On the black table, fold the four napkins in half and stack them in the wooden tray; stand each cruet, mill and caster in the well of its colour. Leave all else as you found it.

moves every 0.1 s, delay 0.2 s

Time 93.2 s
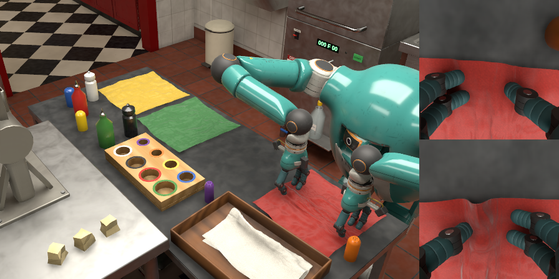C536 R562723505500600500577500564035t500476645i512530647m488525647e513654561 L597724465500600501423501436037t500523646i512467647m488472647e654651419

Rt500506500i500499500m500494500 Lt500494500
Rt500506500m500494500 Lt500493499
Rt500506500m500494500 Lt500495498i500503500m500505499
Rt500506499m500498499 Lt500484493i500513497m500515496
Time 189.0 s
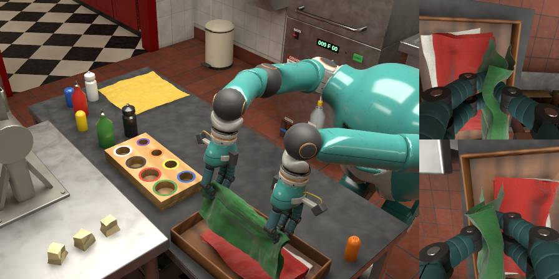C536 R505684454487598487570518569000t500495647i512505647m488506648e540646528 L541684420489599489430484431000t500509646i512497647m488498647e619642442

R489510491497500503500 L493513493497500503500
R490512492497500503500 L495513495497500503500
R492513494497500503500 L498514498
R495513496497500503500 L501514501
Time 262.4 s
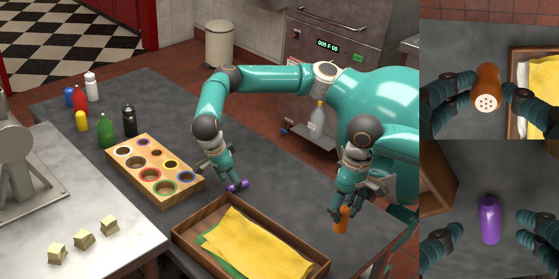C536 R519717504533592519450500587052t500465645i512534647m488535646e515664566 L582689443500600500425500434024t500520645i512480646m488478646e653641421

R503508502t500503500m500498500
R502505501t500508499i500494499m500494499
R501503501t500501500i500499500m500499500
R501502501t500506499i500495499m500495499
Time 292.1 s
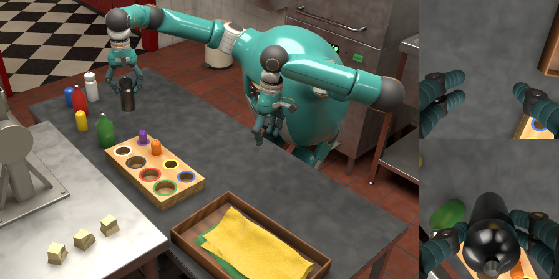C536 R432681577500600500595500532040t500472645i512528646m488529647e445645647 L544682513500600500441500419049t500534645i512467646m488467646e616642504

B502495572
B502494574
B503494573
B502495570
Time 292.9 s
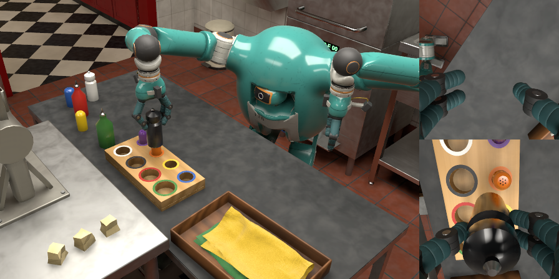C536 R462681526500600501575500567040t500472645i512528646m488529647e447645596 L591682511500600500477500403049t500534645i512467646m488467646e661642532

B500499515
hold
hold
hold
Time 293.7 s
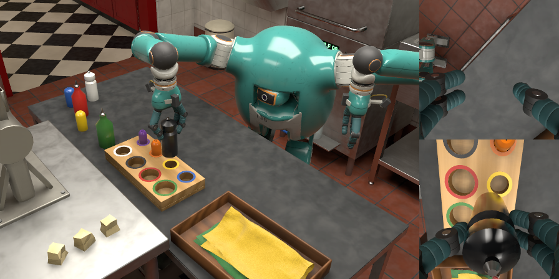C536 R472681516500600500568500573040t500472645i512528646m488529647e451645584 L601682513500600500486500401049t500534645i512467646m488467646e669642541

R476500508500502500500
R472501509500502500500
R472502509500503500500
R473502508500503500500
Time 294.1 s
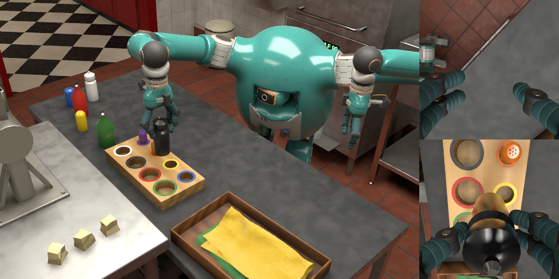C536 R465681519500600500569500572040t500472645i512528646m488529647e449646587 L601682513500600500486500401049t500534645i512467646m488467646e669642541

R475503508500502500500
R478503507500502500500
R481504507500503500500
R485505506
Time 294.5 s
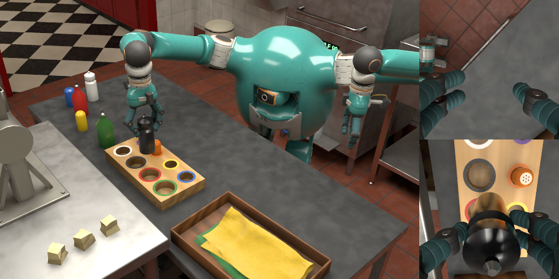C536 R453683522500600500572499569040t500472645i512528646m488529647e444647592 L602682513500600500486500401049t500534645i512467646m488467646e669642541

R487507506500502501500
R490509506
R492515505500501500500
R493520504
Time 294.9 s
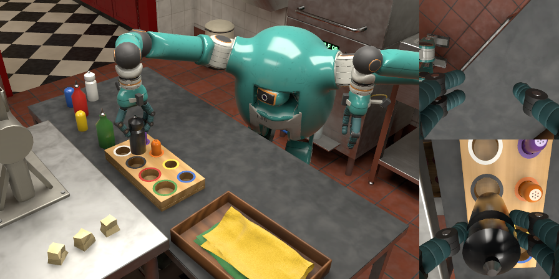C536 R447685524500600500574500567040t500472645i512528646m488529647e442648596 L602682513500600500486500401049t500534645i512467646m488467646e669642541

R495521503
R497516502
R499508501
hold
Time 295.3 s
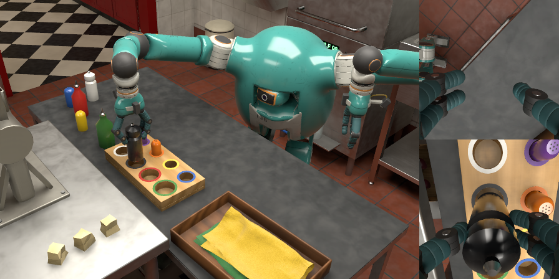C536 R444694526500600500575500567040t500472645i512528646m488529647e439651599 L601682513500600500486500401049t500534645i512467646m488467646e669642541

hold
R501500500
R501501500
R500503500
R500504500
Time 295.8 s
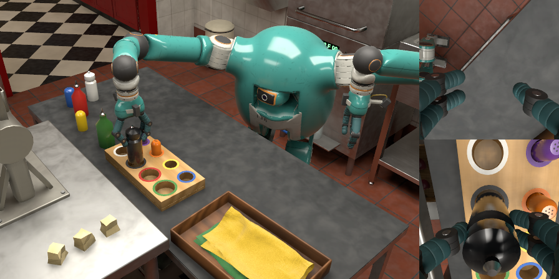C536 R444695526500600500575500567040t500472645i512528646m488529647e439652599 L602682513500600500486500401049t500534645i512467646m488467646e669642541

R500504500
R500504500
R500504500
R500504500
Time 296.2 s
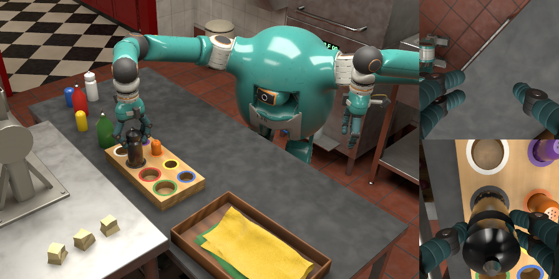C536 R444697526500600500575500567040t500472645i512528646m488529647e438653599 L601682513500600500486500401049t500534645i512467646m488467646e669642541

R500504500
R500504501
hold
R500500500
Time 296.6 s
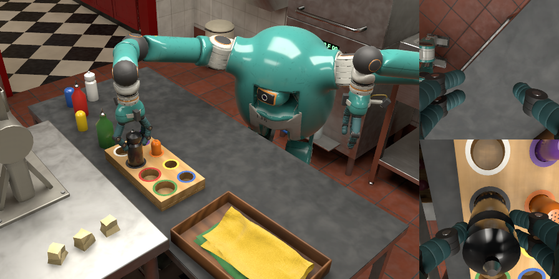C536 R444699526500600500575500567040t500472645i512528646m488529647e438654599 L601682513500600500486500401049t500534645i512467646m488467646e669642541

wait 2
R500501500
R500504500
R500506500
R500506500
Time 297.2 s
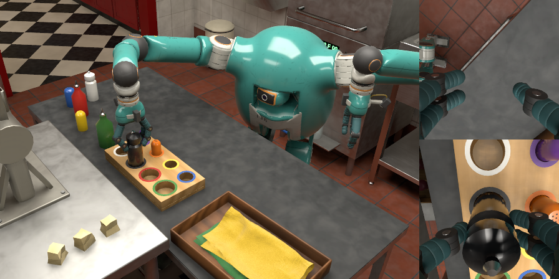C536 R444700526500600500575500567040t500472645i512528646m488529647e438654600 L602682513500600500486500401049t500534645i512467646m488467646e669642541

R500506500
R500505500
R501504501
R501504501t500513497i500490498m500489498
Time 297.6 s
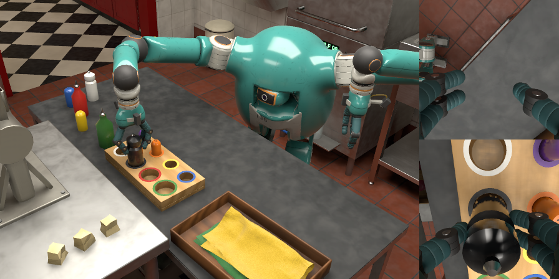C536 R444702526500600500575500567040t500472645i512528646m488529647e438655600 L602682513500600500486500401049t500534645i512467646m488467646e669642541

R500502500t500504499i500496499m500496499
Rt500499500i500501500m500501500
Rt500498500i500502500m500502500
Rt500497500i500503500m500503500
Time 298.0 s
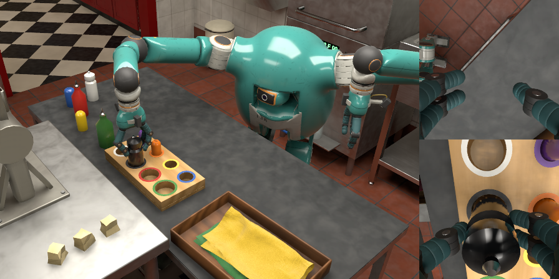C536 R444704526500600500575500567040t500471645i512528646m488529647e437656600 L602682513500600500486500401049t500534645i512467646m488467646e669642541

Rt500496500i500504500m500504500
Rt500491500i500509500m500509500
Rt500493500i500507500m500507500
hold
Rm500501500
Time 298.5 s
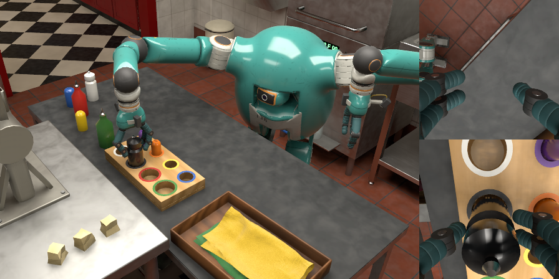C536 R444704526500600500575500567051t500466645i512533646m488534647e437656600 L602682513500600500486500401049t500534645i512467646m488467646e669642541

hold
hold
R500491500
R500481500t500499500i500501500m500501500
R500471500e504488499
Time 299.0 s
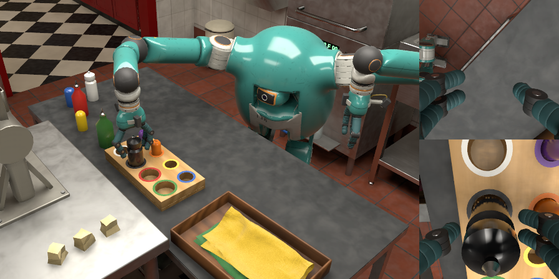C536 R444704526500600500575500567060t500461645i512538646m488538647e437656600 L602682513500600500486500401049t500534645i512467646m488467646e669642541

R500466501e506483496
R501464504t500499500i500501500e505484500
R501467510t500499500m500501500
R501471521
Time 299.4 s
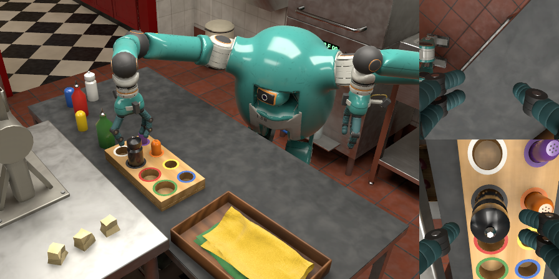C536 R444691526500600500575500567061t500460645i512538646m488539647e439651599 L602682513500600500486500401049t500534645i512467646m488467646e669642541

R502477531
R500486534
R498495533t500499500i500501500
R497499533
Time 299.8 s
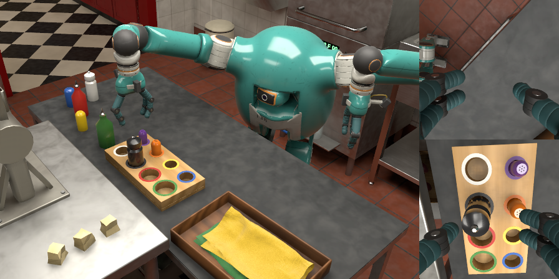C536 R445679537500600500575500567062t500460645i512539646m488539647e438646605 L602682513500600500486500401049t500534645i512467646m488467646e669642541

R496499535
R494499537
R492500539i500501500m500501500
R490500539
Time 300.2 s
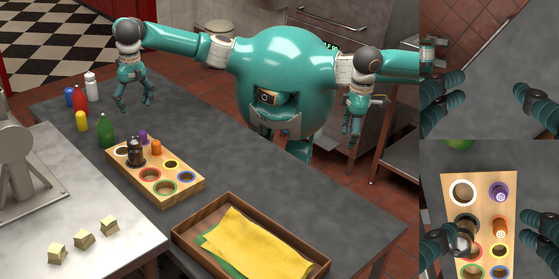C536 R443678551500600500575500567063t500459645i512539646m488539647e434646619 L602682513500600500486500401049t500534645i512467646m488467646e669642541

R489500539
R489500539
R487500539t500499500m500501500
R486499538
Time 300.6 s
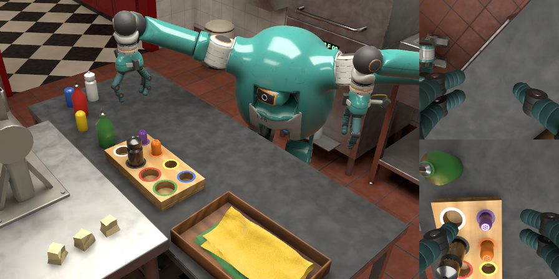C536 R438678568500600500575500567064t500459645i512540646m488540647e432647636 L602682513500600500486500401049t500534645i512467646m488467646e669642541

R485499537
R484500536
R483500534
R482500532e507506526
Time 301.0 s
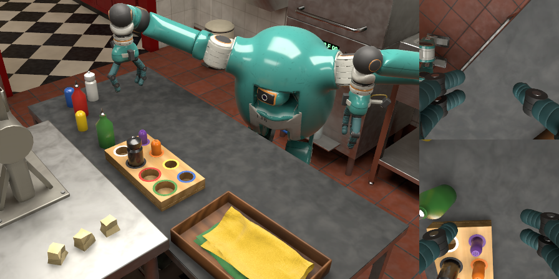C536 R432678584500600500575500567065t500458645i512540646m488541647e434648652 L602682513500600500486500401049t500534645i512467646m488467646e669642541

R480501530e508505524
R479501530e511499524
R478501530e514493524
R477500530500500500500e516489522
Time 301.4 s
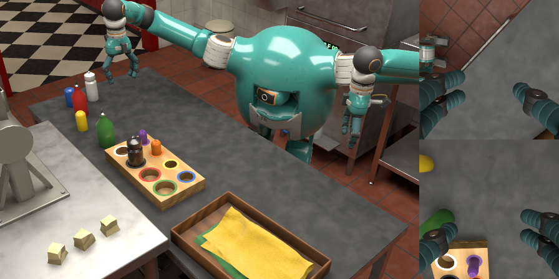C536 R423678598500600500575500567065t500458645i512540646m488541647e437650664 L601682513500600500486500401049t500534645i512467646m488467646e669642541

R476500530e516488519
R475500530e515489516
R474501529
R473501528
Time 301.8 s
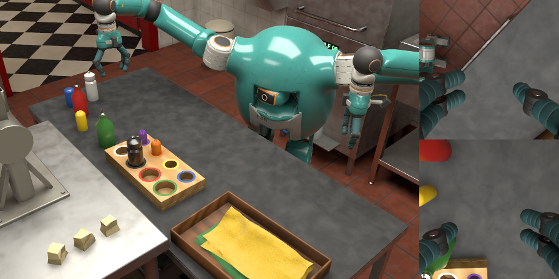C536 R413678611500600500575500567065t500458645i512540646m488541647e443646674 L602682513500600500486500401049t500534645i512467646m488467646e669642541

R473501528
R473502528
R473502528
R473502527e499503501
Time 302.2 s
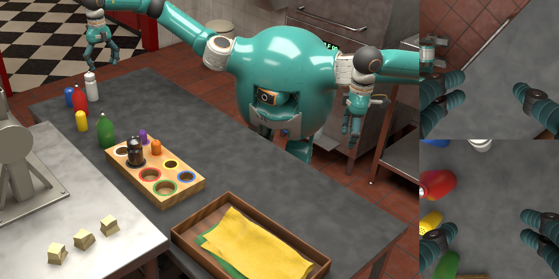C536 R402679624500600500575500567065t500458645i512540646m488541647e447644678 L601682513500600500486500401049t500534645i512467646m488467646e669642541

R474503526
R474507524
R476511523
R480512519
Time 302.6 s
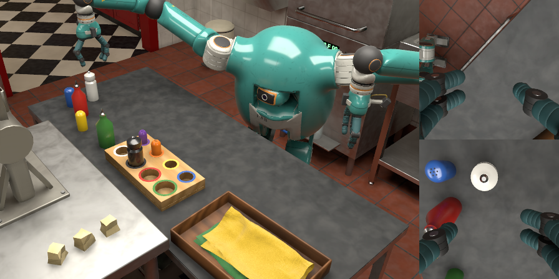C536 R390680635501600500575500567065t500458645i512540646m488541647e447645678 L601682513500600500486500401049t500534645i512467646m488467646e669642541

R486510513
R493506506
hold
hold
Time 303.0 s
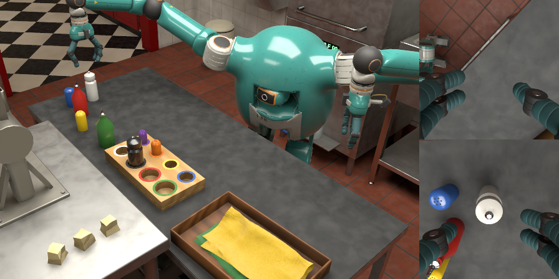C536 R382685642501600500575499567065t500458645i512540646m488541647e446645677 L601682513500600500486500401049t500534645i512467646m488467646e669642541

hold
R501503499
R501508498t500501500i500499500m500499500
R502512498t500504500i500497500m500497500
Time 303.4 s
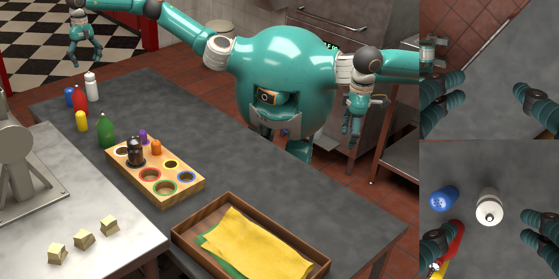C536 R382685642500600500575500567065t500458645i512540646m488541647e446645677 L602682513500600500486500401049t500534645i512467646m488467646e669642541

R502515498t500501500i500500501m500499500e501506504
R501517499t500504500i500497500m500497500
R500518499t500501500i500499500m500499500
R500518500t500501500i500499500
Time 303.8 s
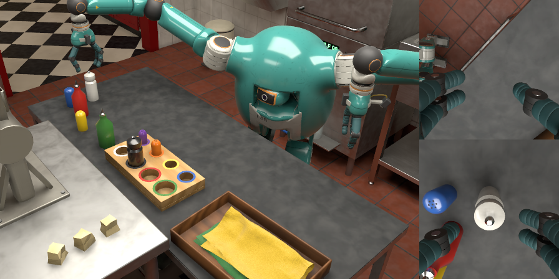C536 R383691641500600500575500567062t500460645i512539647m488539647e446647678 L602682513500600500486500401049t500534645i512467646m488467646e669642541

R500518500
R500518500
R500518500t500501500
R500518500499500500500t500504500i500497500m500497500
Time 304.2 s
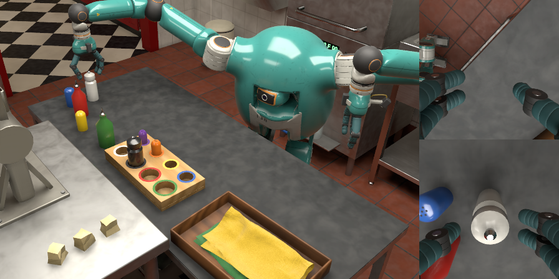C536 R383698641500600500575500567059t500461645i512538647m488538647e447648679 L602682513500600500486500401049t500534645i512467646m488467646e669642541

R500517500t500502500i500498500
R501514500t500505500i500496500m500496500e499505502
R501510500t500499500i500499500m500499500
Rt500499500
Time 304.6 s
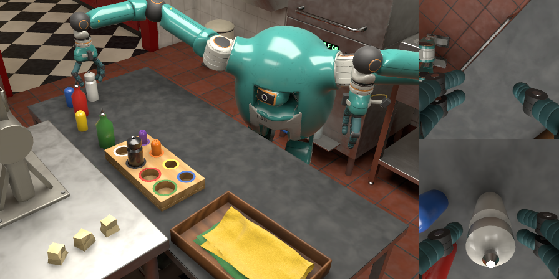C536 R383706641500600500575500567055t500464645i512536647m488536647e447649680 L602682513500600500486500401049t500534645i512467646m488467646e669642541

hold
R500500500
hold
Rt500501500i500499500m500499500
R499500500
R498500500t500504500i500496500m500496500
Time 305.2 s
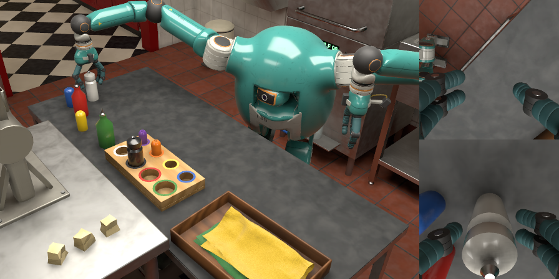C536 R383708641500600500575500567055t500463645i512535647m488535647e447650681 L602682513500600500486500401049t500534645i512467646m488467646e669642541

R498500500t500505500i500495500m500495500
Rt500505500i500495500m500495500
Rt500505500i500495500m500495500
Rt500505500i500495500m500495500
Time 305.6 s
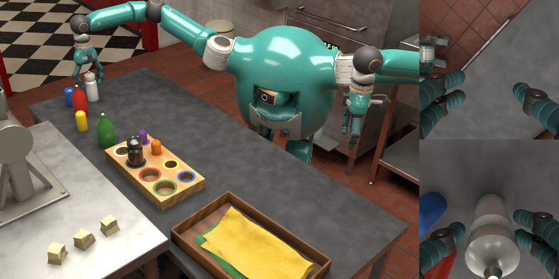C536 R382708641500600500575500567048t500467646i512532647m488532647e446650680 L602682513500600500486500401049t500534645i512467646m488467646e669642541

Rt500505500i500495500m500495500
Rt500505500i500495500m500495500
Rt500501500i500499500m500499500
Rt500507498i500495499m500494499
Rt500514496i500490497m500489497
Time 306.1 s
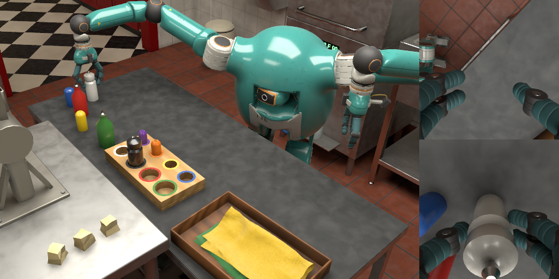C536 R382708641500600500575500567038t500472646i512527647m488527647e446650680 L602682513500600500486500401049t500534645i512467646m488467646e669642541

Rt500519494i500486496m500486496
hold
Rt500518494i500486496m500485496
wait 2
R500492500
R500483500
R500475500
R502470499
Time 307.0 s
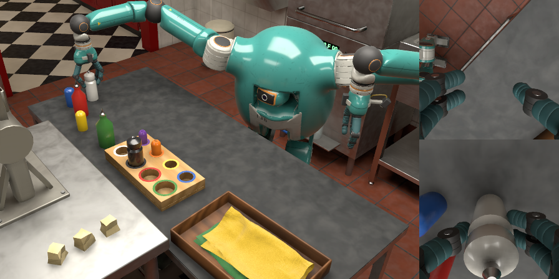C536 R382707641500600500575500567035t500474645i512526647m488527647e446650680 L601682513500600500486500401049t500534645i512467646m488467646e669642541

R507469495e500497499
R514470490
R520472485
R524475482501500500500
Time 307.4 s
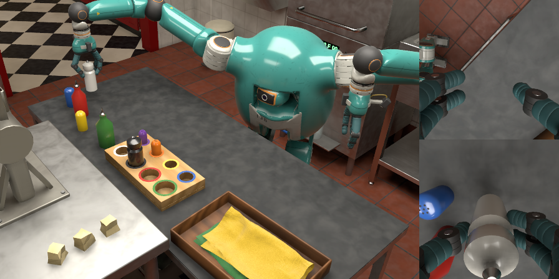C536 R384695640500600500575500567035t500474645i512526647m488527647e447648680 L601682513500600500486500401049t500534645i512467646m488467646e669642541

R525481480
R525487480e501500501
R524492480
R523495479
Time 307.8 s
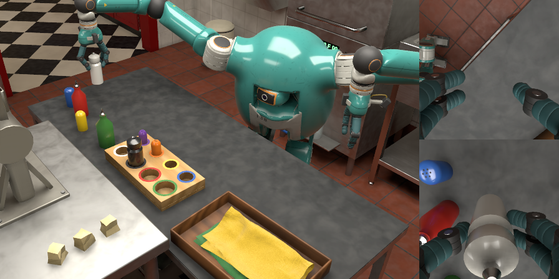C536 R393685633499600500575500567035t500474645i512526647m488527647e448645680 L602682513500600500486500401049t500534645i512467646m488467646e669642541

R524497478
R524497476
R524498475
R524498474e493502492
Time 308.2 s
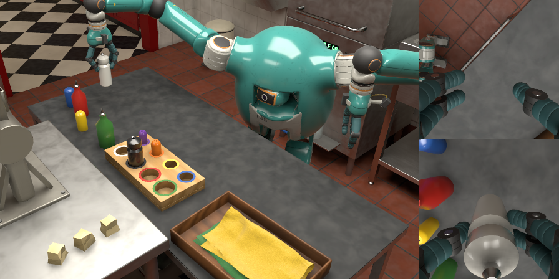C536 R404682624499600500575500567035t500474645i512526647m488527647e449645680 L601682513500600500486500401049t500534645i512467646m488467646e669642541

R523498473
R523498472
R523498471
R523498471
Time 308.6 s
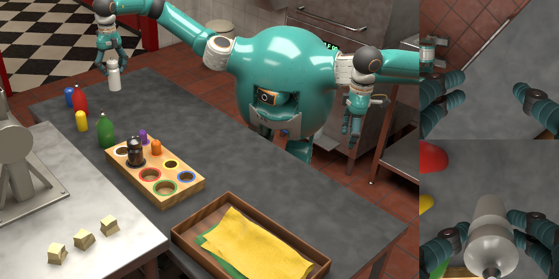C536 R414681613499600500575500567035t500474645i512526647m488527647e446645677 L601682513500600500486500401049t500534645i512467646m488467646e669642541

R521498471
R521499470
R519499470
R518499470
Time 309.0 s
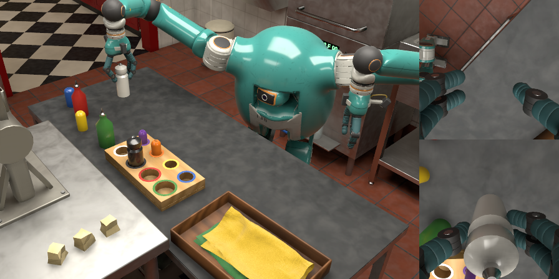C536 R424681601500600500575500567035t500474645i512526647m488527647e442644670 L602682513500600500486500401049t500534645i512467646m488467646e669642541

R516499471
R515499471
R513499470
R513500468
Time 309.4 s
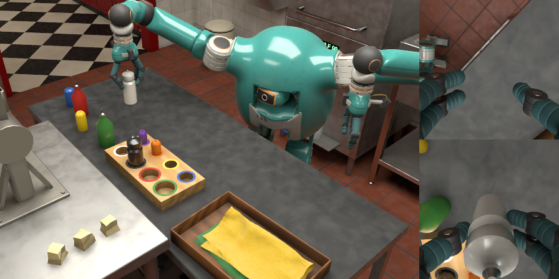C536 R432680588500600500574500567035t500474645i512526647m488527647e437645659 L602682513500600500486500401049t500534645i512467646m488467646e669642541

R512500466
R510499465
R508499463e495506460
R505500463
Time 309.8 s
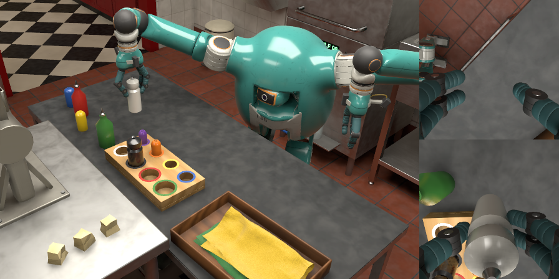C536 R438681574500600500575500567035t500474645i512526647m488527647e432649644 L601682513500600500486500401049t500534645i512467646m488467646e669642541

R500499465
R495500467
R489501468
R483503469
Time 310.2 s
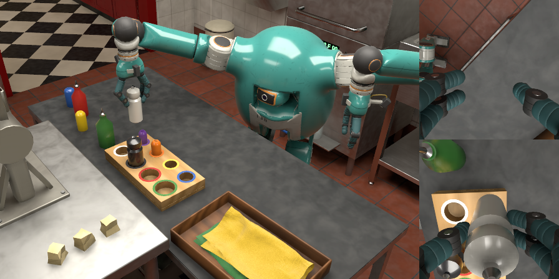C536 R440681558500600500575500567035t500474645i512526647m488527647e431651627 L602682513500600500486500401049t500534645i512467646m488467646e669642541

R481506472e505500477
R483511477e505497484
R489518486e501503493
R495525494e498507501
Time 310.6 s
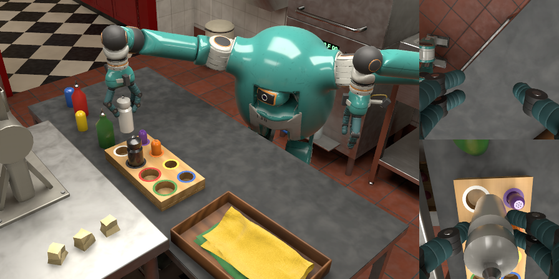C536 R434682545501600501575499567035t500474645i512526647m488527647e433653614 L601682513500600500486500401049t500534645i512467646m488467646e669642541

R498526499
R499523500
R500512500
hold
